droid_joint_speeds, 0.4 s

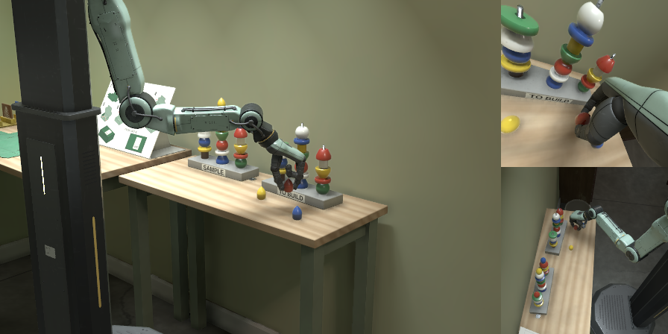R joints 54 6 87 10 -57 -17, 432 -409 81, 0 -1 -100, 77 -64 0, 11, tips 19 34 148, 21 77 150, 8 52 81, -13 49 72. Torso joints 777. Camera -1238 -1545 738, 76 59 -28, 61 -79 0

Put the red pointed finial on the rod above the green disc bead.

[0.08, -0.01, 0.20, 0.45, -0.39, -0.79, 1.00, 0.000, 0.000, 0.000, 0.000, 0.000, 0.000, 0.000, 0.002, -0.007, 0.000, 0.002, -0.007, 0.000]
